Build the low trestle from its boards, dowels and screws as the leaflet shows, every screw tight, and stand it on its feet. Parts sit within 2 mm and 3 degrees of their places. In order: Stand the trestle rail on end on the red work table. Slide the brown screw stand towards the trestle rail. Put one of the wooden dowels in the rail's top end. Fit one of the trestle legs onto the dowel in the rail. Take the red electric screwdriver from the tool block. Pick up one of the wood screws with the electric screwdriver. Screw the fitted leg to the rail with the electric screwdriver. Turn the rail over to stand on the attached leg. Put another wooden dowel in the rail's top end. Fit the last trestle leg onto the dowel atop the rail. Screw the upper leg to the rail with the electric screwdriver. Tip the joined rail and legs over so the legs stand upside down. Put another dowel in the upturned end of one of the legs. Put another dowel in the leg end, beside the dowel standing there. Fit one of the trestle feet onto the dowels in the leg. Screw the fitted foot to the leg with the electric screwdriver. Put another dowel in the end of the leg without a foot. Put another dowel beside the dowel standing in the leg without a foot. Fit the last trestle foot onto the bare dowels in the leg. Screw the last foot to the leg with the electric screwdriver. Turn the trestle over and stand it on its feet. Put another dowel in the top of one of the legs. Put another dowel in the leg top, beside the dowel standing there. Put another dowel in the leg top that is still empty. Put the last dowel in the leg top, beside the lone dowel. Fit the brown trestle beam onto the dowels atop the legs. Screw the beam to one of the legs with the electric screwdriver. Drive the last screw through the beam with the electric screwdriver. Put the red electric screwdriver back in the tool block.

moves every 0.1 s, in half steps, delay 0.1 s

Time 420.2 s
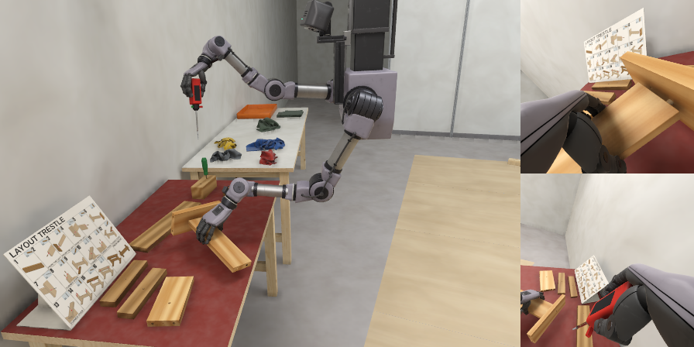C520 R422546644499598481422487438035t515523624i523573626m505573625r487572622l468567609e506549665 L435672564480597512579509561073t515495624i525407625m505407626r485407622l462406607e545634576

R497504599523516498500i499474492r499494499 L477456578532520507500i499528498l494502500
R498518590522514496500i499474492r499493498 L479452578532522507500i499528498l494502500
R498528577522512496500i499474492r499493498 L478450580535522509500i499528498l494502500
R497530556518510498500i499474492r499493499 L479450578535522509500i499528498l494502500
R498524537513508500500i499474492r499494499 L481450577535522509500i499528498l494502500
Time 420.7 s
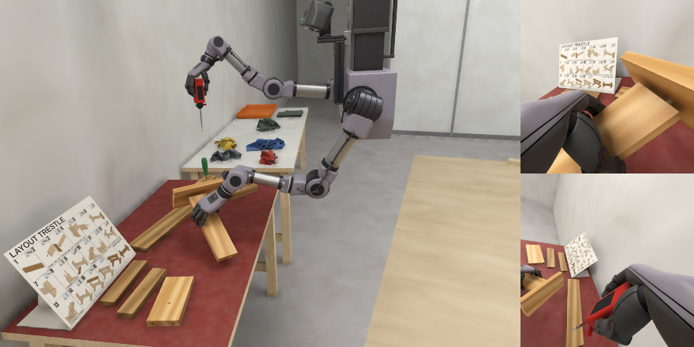C520 R422550667500600500415500448035t515523624i523573626m505573625r487572622l468567609e505549672 L429660586479588543589499546073t515495624i525407625m505407626r485407622l462406607e542632580

R498510518506504500500i499474492r499494499 L486452573533522509500i499528498m501514499l494502500
R498502507i499474492r499493498 L487452571535522509500i499528498m501514499l494502500
Ri499474492r499493498 L488454566535520509500i499528498m501514499l494502500
Ri499474492r499493498 L489456564537518508500i499528498l494502500
Ri499474492r499494499 L491460565538518505500i499528498l494502500
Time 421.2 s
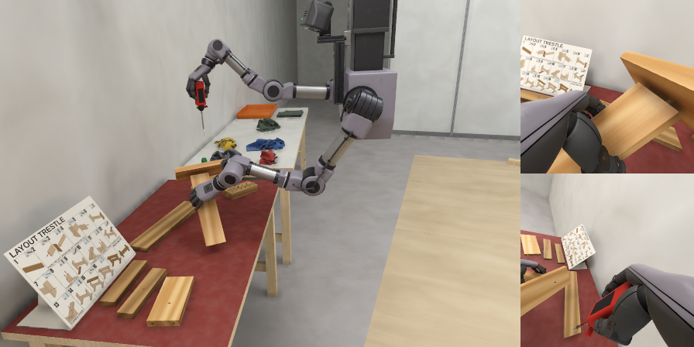C520 R422553671500600504413502450035t515523624i523573626m505573625r487572622l468567609e505551673 L426648606483569570596495527073t514495624i525407625m505407626r485407622l462406607e538630582

Ri499474492r499494499 L493462562536518506500t505446485i499528498r500507500l494502500
Ri499474492r499494499 L492462560537516508500i499528498r500507500l494502500
Ri499474492r499493499 L494466561539516507500i499528498l494502500
R500498500i499474492r499493498 L496470561539516507500i499528498r500508501l494502500
Ri499474492r499493498 L498474560539516507500i499528498r500508501l494502500
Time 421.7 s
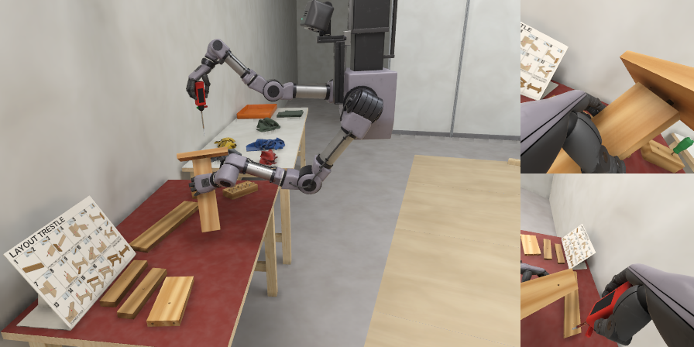C520 R422553671500600504413502450035t515523624i523573626m505573625r487572622l468567609e505551673 L425638623492542590599495511073t514495624i525407625m505407626r485407622l462406607e535628581

Ri499474492r499493498 L503482561538514505500i499528498r500508501l493502500
Ri499474492r499494499 L507492561538514505500i499528498r500507500l493502500
Ri499474492r499494499 L510500556536514504500i499528498r500507500l493502500
Ri499474492r499494499 L509508548531512504500t506446485i499528498r500507500l493502500
Ri499474492r499493499 L508510535524508502500i499528498r500507500l493502500
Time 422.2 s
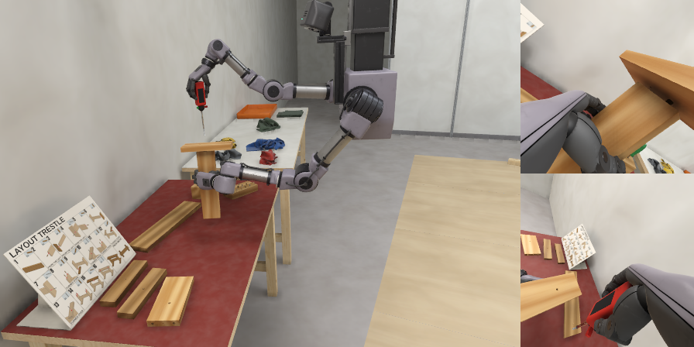C520 R422553671500600504413502450035t515523624i523573626m505573625r487572622l468567609e505551673 L427635639503511599600500497073t514495624i525407625m505407626r485406622l462406607e532625582

Ri499474492r499493498 L506510523517504500500i499528498r500507500l493502500
Ri499474492r499493498 L503506514509502501500i499528498r500508500l493502500
Ri499474492r499493498 Li499528498r500508501l493502500
Ri499474492r499494499 Li499528498r500508501l493502500
Ri499474492r499494499 L498498501499500498500i499528498r500508501l493502500
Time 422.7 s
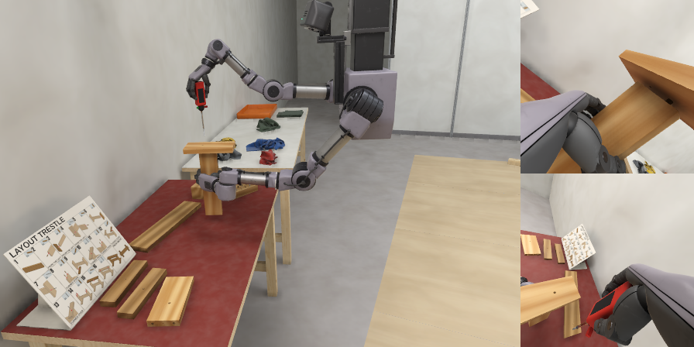C520 R422553671500600504413502450035t515523624i523573626m505573625r487572622l468567609e505551673 L429636643506500600600502494073t514495624i525407625m505407626r485406622l462406607e529624581

Ri499474492r499494499 Li499528498r500507500l493502500
Ri499474492r499493499 Li499528498r500507500l493502500
Ri499474492r499493498 Lt506446485i499528498r500507500l493502500
Ri499474492r499493498 Li499528498r500507500l492502500
Ri499474492r499493498 Li499528498r500507500l492502500
Ri499474492r499494499 L497500499i499528498r500507500l492502500
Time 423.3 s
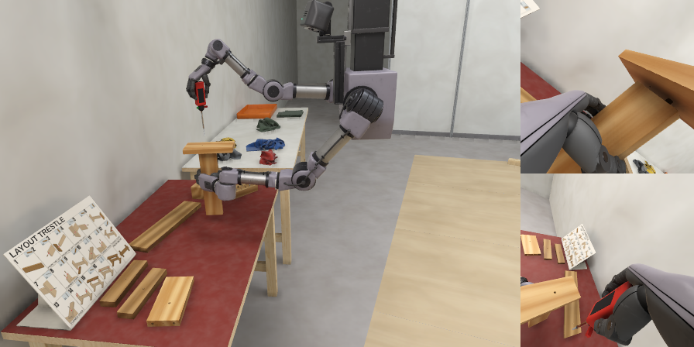C520 R422553671500600504413502450035t515523624i523573626m505573625r487572622l468567609e505551673 L429636643506501600600501494073t515495624i525407625m505407626r485406622l462406607e529624582

Ri499474492r499494499 L497504499498500501500t506446485i499528498r500508500l492502500
Ri499474492r499494499 L497510499496500501500i499529498r500508501l492502500
Ri499474492r499493499 L497514499494500500500i499529499r500508501l492502499
Ri499474492r499493498 L497518499t506446485i499528499r500507501l492501499
Ri499474492r499493498 L497520499i499529498r499507500l492501499
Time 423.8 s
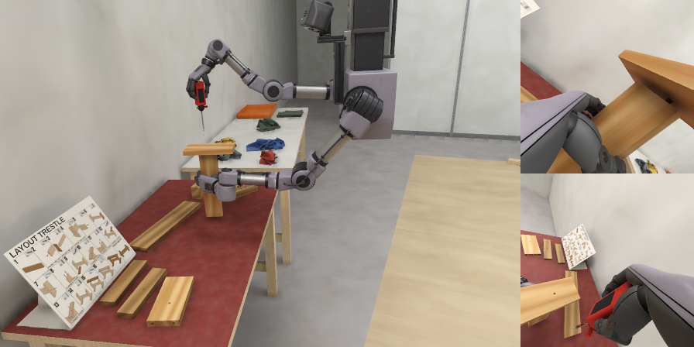C520 R422553671500600504413502450035t515523624i523573626m505573625r487572622l468567609e505551673 L428639643506503600600501494073t515495624i525407625m505407626r485407622l462406607e529624581

Ri499474492r499493498 L497518499498498501500i499529498r499506500l492501499
Ri499474492r499494499 L498514501i499529498r499507500l492501499
Ri499474492r499494499 L499510503i499529498r499507500l492501499
Ri499474492r499494499 L498504501i499529498r499507500l492501499
Ri499474492r499493499 Li499529498r499507500l492501499
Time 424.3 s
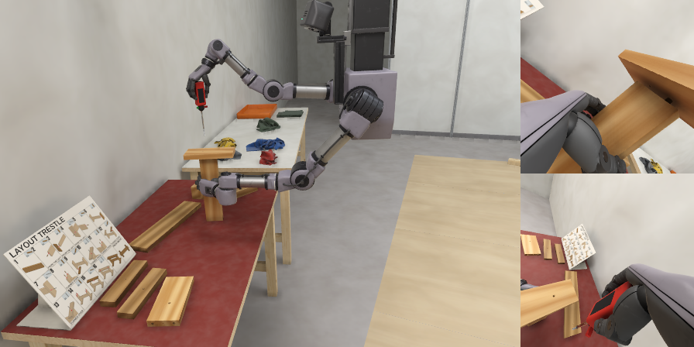C520 R422553671500600504413502450035t515523624i523573626m505573625r487572622l468567609e505551673 L428643643505504600600501494073t515495624i525407625m505407626r485407622l462406607e528623581

Ri499474492r499493498 Li499529498r500507500l492501499
Ri499474492r499493498 Li499529498r500508501l492501499
Ri499474492r499493498 Li499529498r500508501l492501499
Ri499474492r498494499 Li499529498r500507500l492501499
R498498490500498500500i499474492r498494499 Li499529498r499507500l492501499
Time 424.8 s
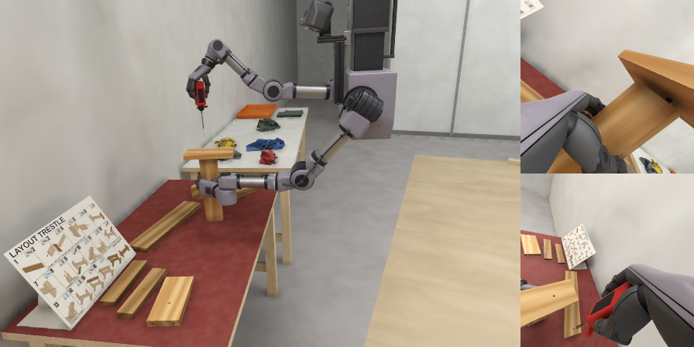C520 R422553671500600504413502450035t515523624i523573626m505573625r487572622l468567609e505551673 L428644643505504600600501494073t516495624i525407625m505407626r485407622l462406607e528623581

R501500474500494500500i499474492r498494499 Li499529498r499507500l491501499
R503500450500488500500i499474492r499494499 Li499529498r500507500l491501499
R503502433500484500500i499474492r499493499 Li499529498r500507500l491501499
R505504420500482500500i499474492r499493498 Li499529498r500507500l491501499
R506504415502480499500i499474492r499493498 Li499529498r500508501l491501499
